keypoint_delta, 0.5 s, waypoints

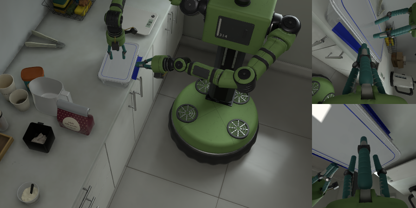R -174 1416 1218, 0 100 0, -89 0 47, 54. L -74 1424 1161, -86 40 31, -38 -91 14, 2. Camera 1500, 0 83 55, 100 -1 0

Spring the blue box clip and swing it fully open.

R499509499497499504505499500 L502534499501504499498496501
